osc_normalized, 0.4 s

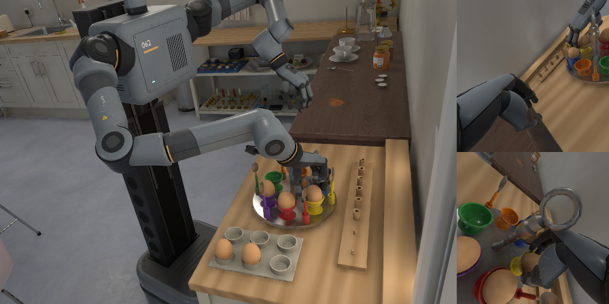R 639 -86 72, 20 -6 -98, 25 97 -1, 48, tips 17 14 123, 26 78 124, 6 79 125, -13 41 61. L 460 198 162, 0 -1 -100, -100 0 0, 23, tips 17 -27 123, 25 -66 125, 6 -66 124, -13 -41 67. Base. Camera 971 -782 655, -56 66 -50, 81 57 -14

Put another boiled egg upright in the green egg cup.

[-0.005, -0.018, 0.291, 0.000, -0.001, -0.041, -0.17, 0.000, -0.032, 0.000, 0.004, 0.039, 0.000, 0.000, 0.034, 0.001, 0.001, 0.004, 0.018, 0.000, 0.000, 0.000, 0.000, 0.000, 0.000, 0.53, 0.000, 0.000, 0.000, 0.000, 0.000, 0.000, 0.000, 0.000, 0.000, 0.000, 0.000, 0.000, 0.000, 0.000, 0.000]
